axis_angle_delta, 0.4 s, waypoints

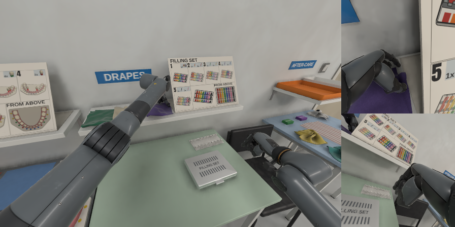R 567 -344 1040, 56 20 -80, 82 -3 57, 0, tips 24 43 81, 23 47 124, 6 44 75, -13 40 67. L 842 28 1124, 12 -51 -85, -93 -36 8, 34, tips 17 -12 123, 27 -82 125, 6 -44 75, -13 -40 67. Base. Head 0 30. Camera 141 0 1452, 87 0 -50, 0 -100 0

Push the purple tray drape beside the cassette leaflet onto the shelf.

right position: 0.0 0.0 0.0; thumb: 0.0 0.1 0.0; index: 0.0 0.1 0.0; middle: 0.0 0.0 0.0; ring: 0.0 0.0 0.1
left position: -0.2 0.5 1.5; rotation: -0.04 1.00 0.00 0.5; gripper: 3.5; thumb: 0.0 0.1 0.0; index: 0.0 -0.1 0.0; middle: 0.0 0.0 0.0; ring: 0.0 0.0 -0.1
base: 0.0 0.0 0.0
